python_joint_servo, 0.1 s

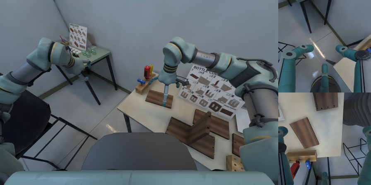R joints 88 34 -80 109 -131 124 101, 464 -140 284, -1 -1 -100, -35 94 0, 142, tips 0 -97 137, 85 49 136, -85 49 137. L joints 71 56 -53 115 -163 115 -30, 575 338 340, 60 10 -80, 65 -64 41, 64, tips 0 40 146, 35 -20 146, -35 -20 147. Torso joints 395. Base. Head 0 49. Camera 104 1 687, 66 0 -76, 0 -100 0
right.servo_j([1.544, 0.593, -1.392, 1.898, -2.290, 2.160, 1.768])
right.gripper.move(0.142)
right.move_thumb(0.000, -0.097, 0.137)
right.move_index(0.085, 0.049, 0.136)
right.move_middle(-0.085, 0.049, 0.137)
left.servo_j([1.235, 0.980, -0.931, 2.004, -2.840, 2.006, -0.517])
left.gripper.move(0.064)
left.move_thumb(0.000, 0.040, 0.146)
left.move_index(0.035, -0.020, 0.146)
left.move_middle(-0.035, -0.020, 0.147)
torso.move(0.395)
base.move(0.000, 0.000, 0.000)
head.move(0.001, 0.851)

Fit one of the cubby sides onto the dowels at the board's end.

right.servo_j([1.499, 0.612, -1.398, 1.819, -2.331, 2.126, 1.813])
right.move_thumb(0.000, -0.095, 0.138)
right.move_index(0.081, 0.047, 0.139)
right.move_middle(-0.082, 0.047, 0.139)
